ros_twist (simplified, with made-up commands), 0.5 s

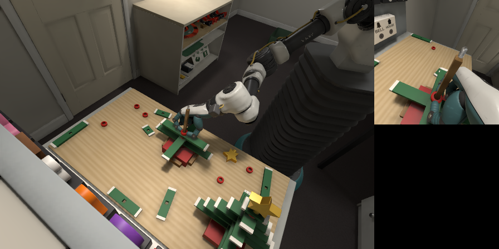R 418 -691 120, 33 -17 -93, -44 -90 0, 10, tips 18 29 107, 18 63 109, 7 45 62, -10 43 56, -22 41 51. Base. Camera 808 -686 637, -64 0 -77, -12 99 11

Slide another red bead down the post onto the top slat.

twist: {linear: {x: 0.000, y: 0.000, z: 0.000}, angular: {x: 0.00, y: 0.00, z: 0.00}}
gripper: {position: 0.016}
thumb: {thumb_x: 0.000, thumb_y: -0.023, thumb_z: 0.007}
index: {index_x: -0.001, index_y: 0.027, index_z: 0.010}
middle: {middle_x: 0.000, middle_y: 0.000, middle_z: 0.000}
ring: {ring_x: 0.000, ring_y: 0.000, ring_z: 0.000}
little: {little_x: 0.000, little_y: 0.000, little_z: 0.000}
cmd_vel: {linear: {x: 0.000, y: 0.000}, angular: {z: 0.000}}
